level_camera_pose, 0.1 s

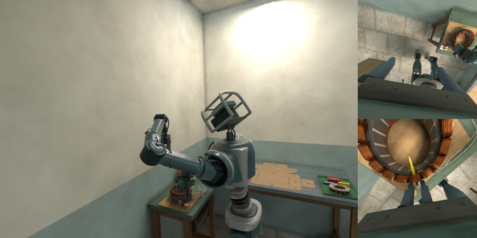R 23 708 1329, 0 100 0, 90 0 43, 17. L -105 324 1049, 0 100 0, 49 0 87, 110. Base. Camera 791, -1 11 99, 100 5 0
R506677582500600500590500543017 L474581512500600500549500587110 B500500500

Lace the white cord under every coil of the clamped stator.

hold
